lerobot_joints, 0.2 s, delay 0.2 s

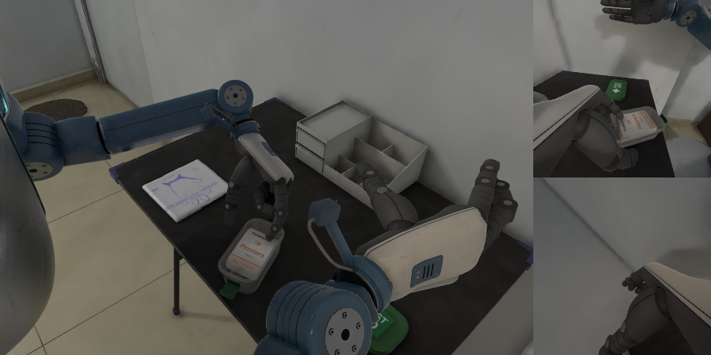R joints -22 20 -4 137 -23 -27 119, 603 -230 1084, 78 62 -9, 62 -77 12, 136, tips 21 -15 175, 30 148 177, 6 149 178, -18 150 173, -40 147 146. L joints 16 21 -25 92 77 -89 -27, 524 66 792, -56 -25 -79, -39 92 -1, 49, tips 21 -17 177, 23 -114 178, 9 -62 105, -14 -57 94, -31 -55 84. Torso joints 464. Camera 153 -425 1454, 49 58 -65, 76 -64 0
{"right_j1.pos": -22.1, "right_j2.pos": 20.4, "right_j3.pos": -4.5, "right_j4.pos": 137.5, "right_j5.pos": -22.7, "right_j6.pos": -27.4, "right_j7.pos": 118.8, "right_grip.pos": 100, "right_thumb_x.pos": 21.2, "right_thumb_y.pos": -15.5, "right_thumb_z.pos": 175.3, "right_index_x.pos": 29.9, "right_index_y.pos": 148.4, "right_index_z.pos": 177.0, "right_middle_x.pos": 5.6, "right_middle_y.pos": 149.1, "right_middle_z.pos": 178.0, "right_ring_x.pos": -17.8, "right_ring_y.pos": 149.7, "right_ring_z.pos": 172.7, "right_little_x.pos": -39.9, "right_little_y.pos": 147.0, "right_little_z.pos": 145.9, "left_j1.pos": 16.2, "left_j2.pos": 21.1, "left_j3.pos": -24.7, "left_j4.pos": 91.6, "left_j5.pos": 76.5, "left_j6.pos": -88.5, "left_j7.pos": -27.3, "left_grip.pos": 36, "left_thumb_x.pos": 21.4, "left_thumb_y.pos": -17.3, "left_thumb_z.pos": 176.7, "left_index_x.pos": 22.5, "left_index_y.pos": -114.4, "left_index_z.pos": 177.9, "left_middle_x.pos": 9.2, "left_middle_y.pos": -61.6, "left_middle_z.pos": 105.0, "left_ring_x.pos": -13.8, "left_ring_y.pos": -57.3, "left_ring_z.pos": 93.6, "left_little_x.pos": -30.5, "left_little_y.pos": -55.2, "left_little_z.pos": 84.5, "t1.pos": 464.4}

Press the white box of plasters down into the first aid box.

{"right_j1.pos": -22.0, "right_j2.pos": 20.4, "right_j3.pos": -4.5, "right_j4.pos": 137.5, "right_j5.pos": -22.7, "right_j6.pos": -27.5, "right_j7.pos": 118.8, "right_grip.pos": 100, "right_thumb_x.pos": 21.2, "right_thumb_y.pos": -15.5, "right_thumb_z.pos": 175.3, "right_index_x.pos": 29.9, "right_index_y.pos": 148.4, "right_index_z.pos": 177.0, "right_middle_x.pos": 5.6, "right_middle_y.pos": 149.1, "right_middle_z.pos": 178.0, "right_ring_x.pos": -17.8, "right_ring_y.pos": 149.7, "right_ring_z.pos": 172.7, "right_little_x.pos": -39.9, "right_little_y.pos": 147.0, "right_little_z.pos": 145.9, "left_j1.pos": 16.3, "left_j2.pos": 21.4, "left_j3.pos": -25.1, "left_j4.pos": 92.5, "left_j5.pos": 75.9, "left_j6.pos": -89.0, "left_j7.pos": -25.9, "left_grip.pos": 36, "left_thumb_x.pos": 21.3, "left_thumb_y.pos": -16.6, "left_thumb_z.pos": 176.7, "left_index_x.pos": 19.4, "left_index_y.pos": -115.6, "left_index_z.pos": 177.8, "left_middle_x.pos": 9.2, "left_middle_y.pos": -62.1, "left_middle_z.pos": 104.4, "left_ring_x.pos": -13.9, "left_ring_y.pos": -57.4, "left_ring_z.pos": 93.4, "left_little_x.pos": -29.9, "left_little_y.pos": -55.4, "left_little_z.pos": 83.8, "t1.pos": 463.8}
